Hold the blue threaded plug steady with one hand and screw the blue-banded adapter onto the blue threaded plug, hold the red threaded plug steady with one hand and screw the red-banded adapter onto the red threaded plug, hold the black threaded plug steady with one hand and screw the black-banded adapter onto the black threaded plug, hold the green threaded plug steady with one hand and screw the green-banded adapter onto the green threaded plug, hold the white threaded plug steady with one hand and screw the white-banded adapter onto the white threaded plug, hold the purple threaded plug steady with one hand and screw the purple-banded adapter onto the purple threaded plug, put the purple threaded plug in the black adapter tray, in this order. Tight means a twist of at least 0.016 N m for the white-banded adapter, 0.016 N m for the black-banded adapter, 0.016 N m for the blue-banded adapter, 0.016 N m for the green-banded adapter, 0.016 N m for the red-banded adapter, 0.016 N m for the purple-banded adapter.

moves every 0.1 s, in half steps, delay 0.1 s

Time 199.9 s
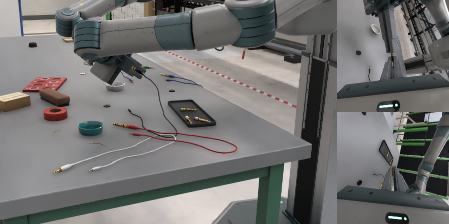C518 R476567555575538445524408470008e480517654 L481570552535546582556420521008e542525488

R504498505404450573500
R502498504398448579500
R503498502395446579500
R503498502394446581500
R502498504394446581500
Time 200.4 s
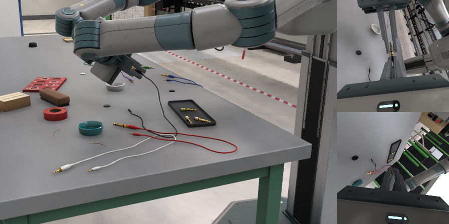C518 R476567555575538445564437544014e481522655 L481570552535546581556420522008e542525488

R504498505394446581500
R502496504394446581500
R503498502394446581500
R503498502395446579500
R503498502395446579500
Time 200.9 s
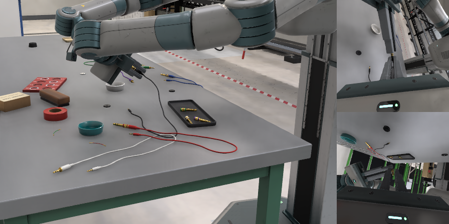C518 R476567555575538445547527584014e482527656 L481570552535546581556420522008e542525488

R503498502395446579500
R503498502394446581500
R503498502394446581500
R505498503394446581500
R502496504394446581500
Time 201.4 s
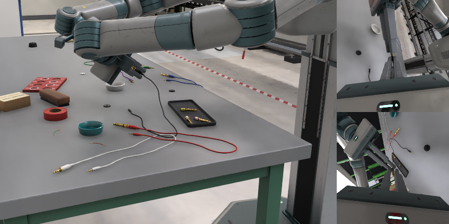C518 R476567555575538445490587548014e483530655 L481570552535546581556420522008e542525488

R502496504395446579500
R502498504395446579500
R503496502395446579500
R503498502394446581500
R503498502394446581500
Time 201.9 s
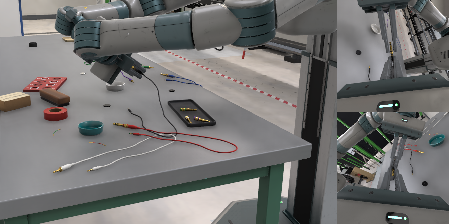C518 R476567555574538445436564458014e484535655 L481570552535546581556420522008e542525488

R503498502394446581500
R503498502394444581500
R503498502394444581500
R502496504400448575500
R502496504429464553500
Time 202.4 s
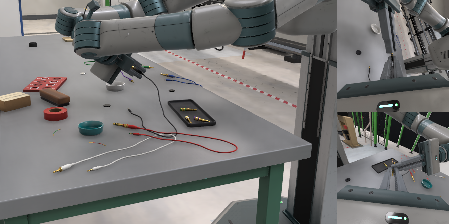C518 R476567555574538445447483417014e486538654 L481570552535546581556420522008e542525488

R504496505461480530500
R503498502
R503498502
hold
hold
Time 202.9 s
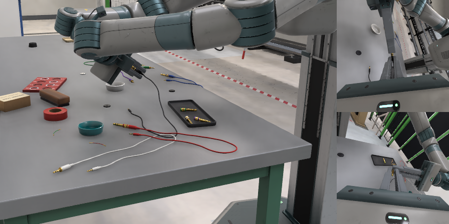C518 R476567555574538445469446421014e486539653 L481570552535546581556420522008e542525488

R503498502500500500494
hold
hold
hold
R502498504519510486500
R502498504551526462500
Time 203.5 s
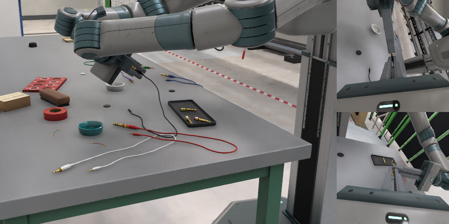C518 R476567555574538445469447421009e486539653 L481570552535546581556420522008e542525488

R502498504582542437500
R502498504600552425497
R505496503605554421507
R505496503605554421500
R504496505605554421500e492478497
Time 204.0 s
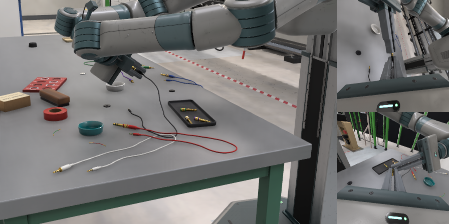C518 R476567555574538445435519426009e485537654 L481570552535546582555420521008e542526488

R502498504605554418500
R502498504606554419500
R502498504606554419500
R503496502605554421500
R505496503605554421500
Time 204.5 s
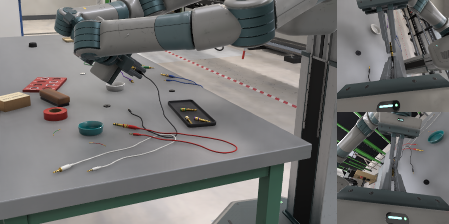C518 R476567555575538445448585488009e484533655 L481570552535546581556420521008e542525488

R504496505605554421500
R504496505606554419500
R503498502606556419500
R502498501606554419500
R502498504605554421500
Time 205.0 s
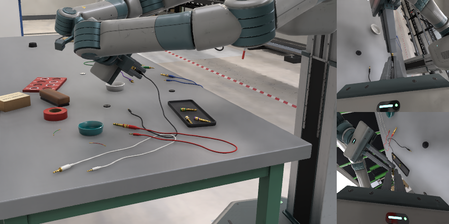C518 R476567555575537445510575565009e483530656 L481570552535546582556420522008e542525488

R502498504605554421500e494472491
R502498504607554422500
R502498504606552419500
R502498504606552419500
R502498504606554419500
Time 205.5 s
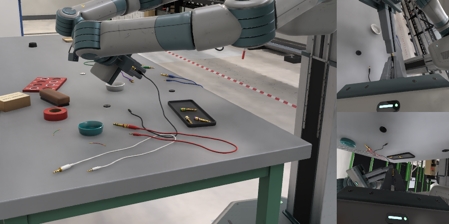C518 R476567555575537445564482574009e481524656 L481570552535546582556420522008e542526488

R504498505606554419500
R504496505606554419500
R504496505606552419500
R503496502605552421500
R503496502586544435500
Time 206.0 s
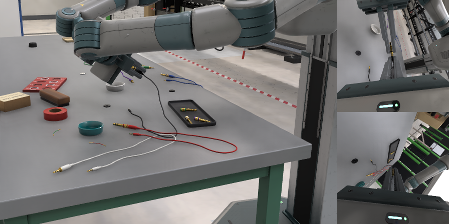C518 R476567555574537445552416513009e480520656 L481570552535546581556420521008e542526488

R503498502554528459500
hold
hold
hold
hold
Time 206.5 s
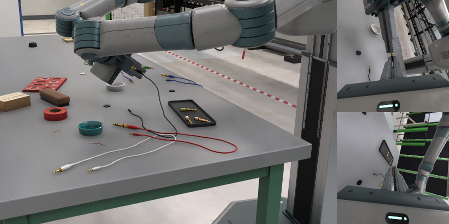C518 R476567555574537445524408470008e480518655 L481570552535546581556420522008e542526488

R505496503466482526515
R504496505432466551506
R502496504404452573500
R502498504397448580500
R502498504394446581500
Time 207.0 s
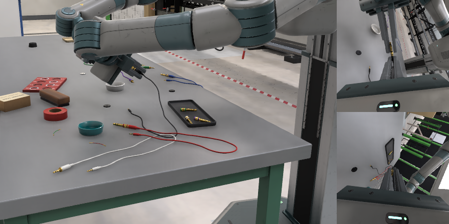C518 R476567555575537445551415511014e480520655 L481570552535546581556420522008e542525488

R502498504394446581500
R503500502394446581500
R503498502394446581500
R503498502395446582500
R502498504395446582500
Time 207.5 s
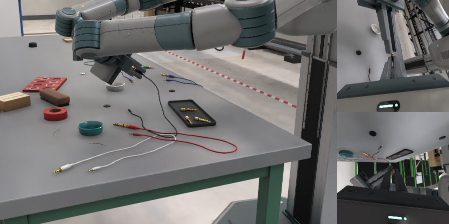C518 R476567555575538445562489577014e481525656 L481570552535546581556420522008e542525488

R502498504394446581500
R502498504395446579500
R503498502395446579500
R503496502395446579500
R505498503394446581500
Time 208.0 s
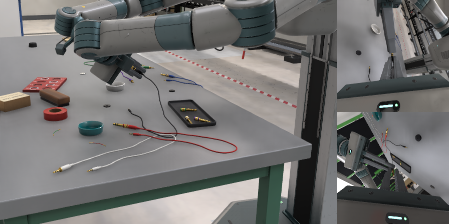C518 R476567555575538445511574567014e482529655 L481570552535546581556420522008e542525488

R503498502394446581500
R503498502394446581500
R503498502395446579500
R503498502395446579500
R503496502394446581500
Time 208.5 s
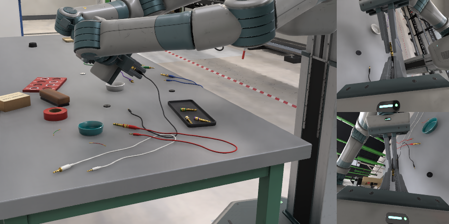C518 R476567555574538445449585490014e484533655 L481570552535546581556420522008e542525488

R502498504394446581500
R502496504394446581500
R502498504395446579500
R503498502400448575500
R503498502429464553500
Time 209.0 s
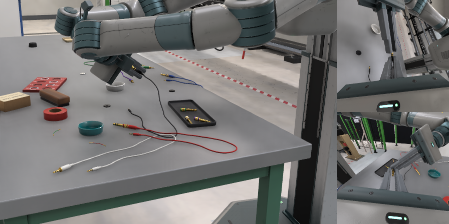C518 R476567555574538445439503421014e486538654 L481570552535546581556420522008e542525488

R503496502461480530500
hold
hold
hold
hold
R504498505500500500494
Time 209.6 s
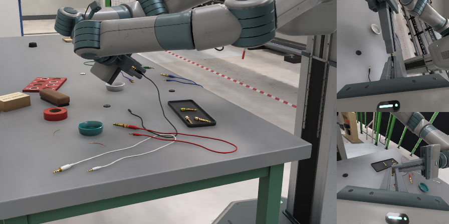C518 R476567555574538445447482417014e486538653 L481570552535546581556420522008e542525488

hold
hold
hold
R503498502519510486500
R503498502551526462500
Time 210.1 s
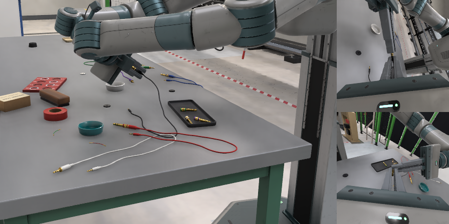C518 R476567555574538445447482417009e486538654 L481570552535546581556420522008e542526488

R502498504581542439500e492480494
R502498504597550425497
R502498504603554420500
R504498505606554419500
R504496505606554419500
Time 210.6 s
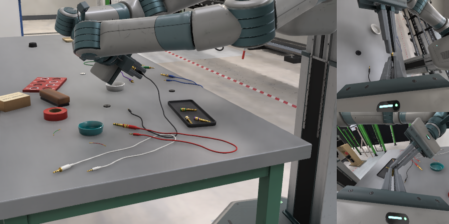C518 R476567555574538445434554448008e484535655 L481570552535546581555420521008e542526488

R503496502606554419500
R503496502606554419500
R503496502606554419500
R503496502605554421500
R502496504605554421500
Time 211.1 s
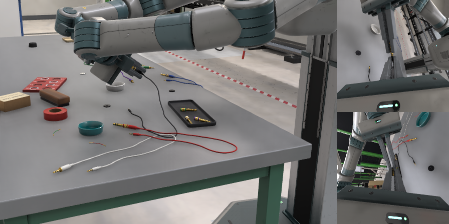C518 R476567555575538445476592531008e483531655 L481570552535546582556420521008e542526488

R502498504605554421500
R502498504606554419500
R502498504606554419500
R503498502606554419500
R502498504608554420500
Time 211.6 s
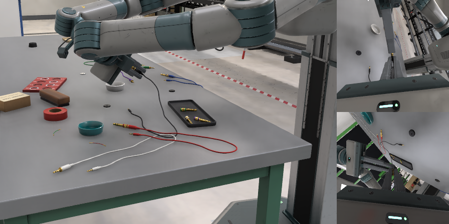C518 R476567555575537445541539583008e482528655 L481570552535546582555420521008e542526488

R502498504608554420500e498472492
R504496505606554419500
R504498505605554421500
R504498505605554421500
R504498505606552419500
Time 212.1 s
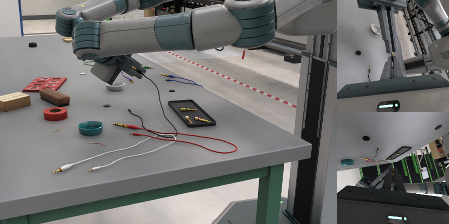C518 R476567555574537445567455559008e481523656 L481570552535546582555420521008e542526488

R503496502606554419500
R503496502606554419500
R503496502587544433500
R504496505555528457500
hold
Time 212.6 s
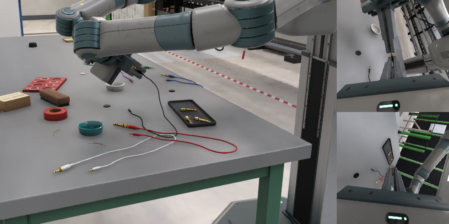C518 R476567555574538445529407476008e480518655 L481570552535546582556420521008e542526488

hold
hold
hold
R503498502466482526506
R503498502431464553500
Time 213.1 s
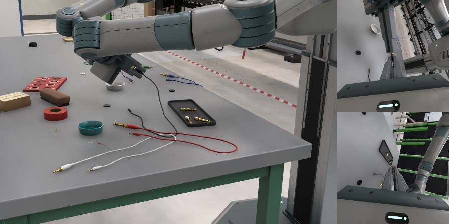C518 R476567555574537445524408470012e480518655 L481570552535546582556420521008e542526488

R503498502404450573500
R502498504397448580500
R502498504395446579500
R502498504394446581500
R503498502394446581500
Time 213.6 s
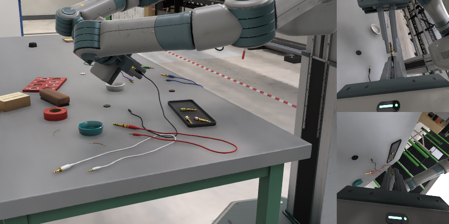C518 R476567555575538445564437544014e481523655 L481570552535546581556420522008e542526488

R503498502394446581500
R503498502394446581500
R502498504394446581500
R502498504394446581500
R505498503395446579500
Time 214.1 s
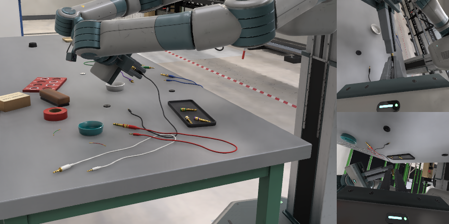C518 R476567555575538445552518584014e482527655 L481570552535546581556420522008e542526488

R503498502395448579500
R503496502395448579500
R503498502394446581500
R502496504394446581500
R503498502394446581500
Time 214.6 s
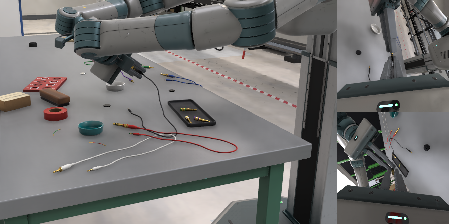C518 R476567555574538445484590540014e483532655 L481570552535546581556420522008e542526488

R503498502394446581500
R503498502394446581500
R503498502394446581500
R503498502395446579500
R503496502395446579500
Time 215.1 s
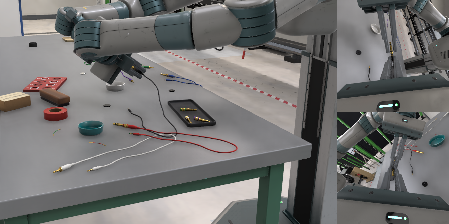C518 R476567555574538445438570465014e484535655 L481570552535546581556420522008e542526488

R502496504395446579500
R504498505394446581500
R504498505394446581500
R505496503400448578500
R503496502429464556500
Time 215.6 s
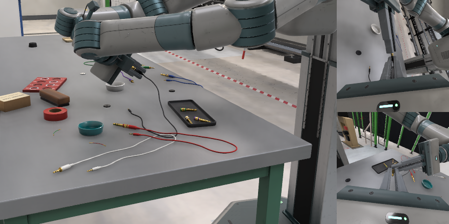C518 R476567556574538445451474417014e486539654 L481570552535546581556420522008e542526488

R503498502461480530500
hold
hold
hold
hold
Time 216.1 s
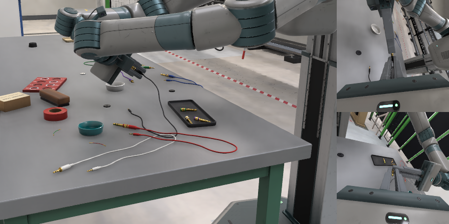C518 R476567555575537445469447421014e487540653 L481570552535546581556420522008e542526488

R502498504500500500494
hold
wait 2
R503498502519510486500
R503498502551526462500e495484497
R503498502581542439500
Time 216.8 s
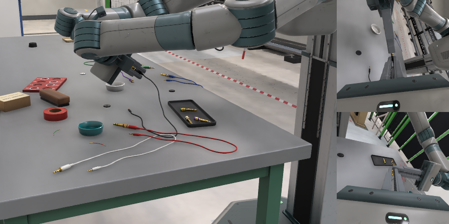C518 R476567555575537445465452420009e486539653 L481570552535546581556420522008e542526488

R502496504600550425500
R502496504605554421500
R502498504606554419500
R502498504605554421500
R504498505606554419500
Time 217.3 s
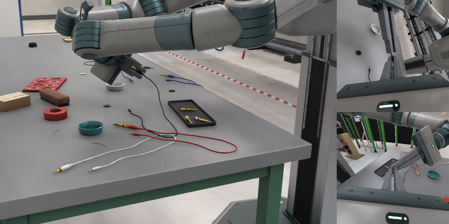C518 R476567555574538445433538436009e485536655 L481570552535546582555420522008e542526488

R504496505606554419500
R503496502606554419500
R503496502605554421500
R503496502605554421500
R504496505605554421500
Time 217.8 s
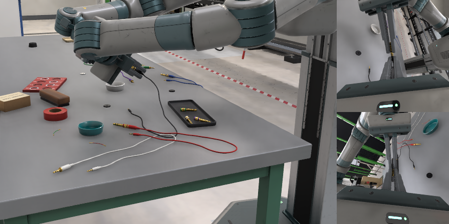C518 R476567555574538445463592514009e483532655 L481570552535546581556420521008e542526488

R502496504606554419500
R502498504606554419500
R503498502605554421500
R503498502605554421500
R502498504605554421500
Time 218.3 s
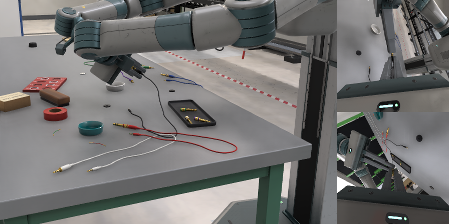C518 R476567555575538445530555578009e482529656 L481570552535546582556420522008e542526488

R502498504606554419500
R502498504606554419500
R504498505606554419500e494470487
R504498505606554419500
R502496504605552421500
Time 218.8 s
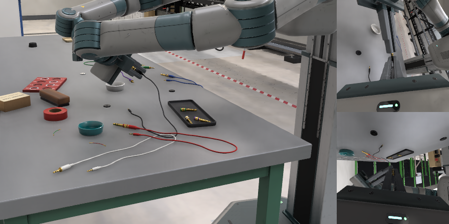C518 R476567555575537445566472570009e481525656 L481570552535546581555420522008e542526488

R504498505606552419500
R503496502606552419500
R503498502606554419500
R503496502586544435500
R504496505554528459500
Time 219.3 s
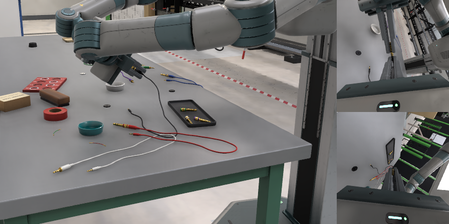C518 R476567555574537445542410496009e480519655 L481570552535546581556420521008e542526488

R504496505524512482500
hold
hold
hold
R503496502500498500512
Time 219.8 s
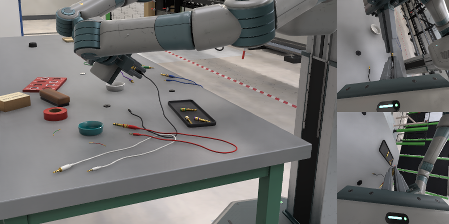C518 R476567555574538445524408469008e480517655 L481570552535546582556420521008e542526488

hold
hold
hold
R502498504
R499496509
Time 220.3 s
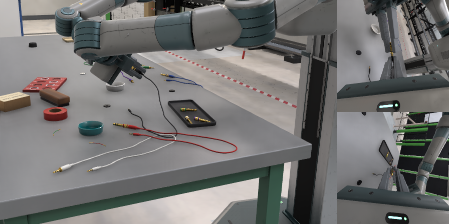C518 R476567555575538445524408469020e480517654 L481570552535546581556420522008e542526488

R492492512
R481486521
R469480532
R464478548499500502500 L502502504492502504500
R462480561494498506500 L502508504485502512500
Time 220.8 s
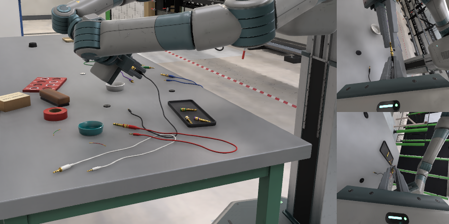C518 R471565560575538445524408470020e480516655 L481570552535547581556420522008e542525488

R469484573486492517500 L502516504470506523500
R476488580475482531500 L503526502456508533500
R486494582460470550500 L502534504441512542500
R492498584448460564500 L502542501430516547500
R500502584441450574500 L500544500424518550500
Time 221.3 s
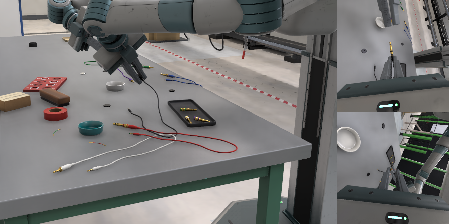C518 R465563573573543447544411489020e477513665 L481576553527573563571441538008e544519484

R504504584438444579500 L499544502422520549500e475434512
R507508584438438579500 L499542502425520544500e468442522
R509510585438436579500 L499542502434520538500e457458536
R510512583440432576500 L499544502449516526500e459478537
R512514583443428575500 L500544500465510517500
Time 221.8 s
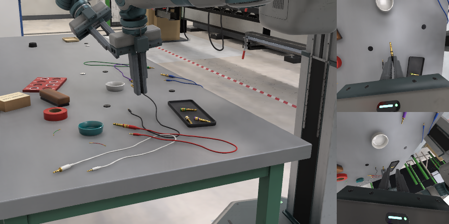C518 R466565592564561453575462553020e476508690 L481587553503600509589493544008e539505487

R514512581447424573500 L500540500482506509500
R515510579448422571500 L503534499492502504500
R516510573455424564500 L504528501
R515510565461432556500 L503520499
R510508550472448542500
